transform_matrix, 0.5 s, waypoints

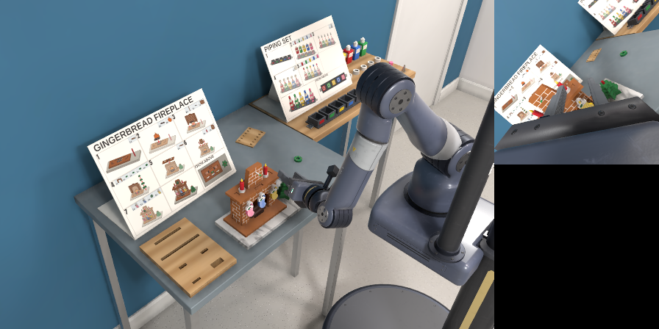R 373 266 163, 93 -31 -20, -37 -83 -41, 44. Base. Camera -286 1085 1060, 55 -54 -63, -70 -71 0
matrix: 0.038 -0.369 0.929 0.373 -0.457 -0.833 -0.312 0.266 0.888 -0.413 -0.200 0.163; gripper: 0.044
base: 0.000 0.000 0.000

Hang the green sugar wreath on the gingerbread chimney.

matrix: -0.220 -0.759 0.612 0.407 -0.754 -0.266 -0.601 0.199 0.619 -0.594 -0.514 0.150
